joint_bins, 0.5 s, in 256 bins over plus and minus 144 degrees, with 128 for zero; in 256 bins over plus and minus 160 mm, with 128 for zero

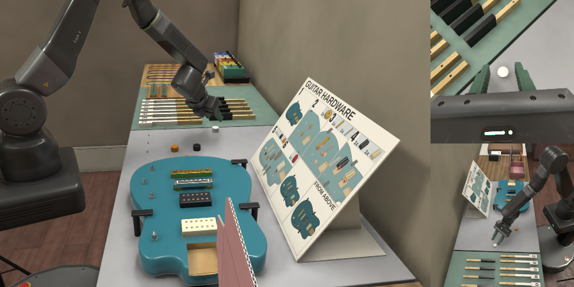R joints -5 45 88 75 18 87, 649 103 863, 60 35 -72, 50 -86 0, 43. Torso joints 435. Camera 149 -920 1303, 40 81 -43, 90 -44 2

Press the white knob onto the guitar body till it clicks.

128 129 128 128 128 127 100 128
